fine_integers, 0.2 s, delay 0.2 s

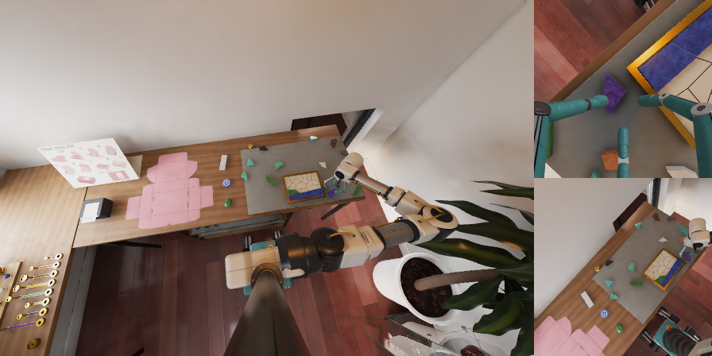R 354 -486 930, -6 1 -100, 94 33 -5, 46, tips 0 -29 200, 25 15 199, -25 15 199. Base. Camera 34 -22 1969, 40 -6 -92, -17 -99 -1
35388,-48552,93019,-17843,-25245,411,4589,0,-2925,19960,2517,1492,19926,-2539,1508,19923,0,0,0

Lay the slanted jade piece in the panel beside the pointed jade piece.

33905,-63420,91530,-19254,-24728,110,4570,0,-2969,19964,2527,1444,19918,-2517,1504,19923,-2,-9,-1
